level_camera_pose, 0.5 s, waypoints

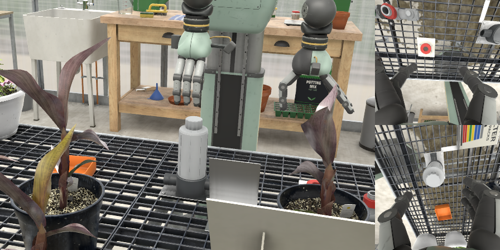R 25 310 1079, 0 100 1, -26 1 -96, 100, tips 0 -61 146, 23 57 147, 0 57 147, -23 57 147. L 307 345 1098, 0 100 0, -97 0 23, 85, tips 0 54 145, 23 -102 129, 0 -48 147, -23 -102 129. Base. Camera 1337, 1 34 94, 100 -4 0
R506577520500600501474501404100t500500500i500500500m500500500r500500500 L577586524500600500403500523085t500500500i500500500m500500500r500500500 B500500500

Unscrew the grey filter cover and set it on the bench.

R508578519500600500474500404099t500502499i500501500m500501500r500501500 L578587525500600500403500523077t500495500i500500499m500505500r500500499
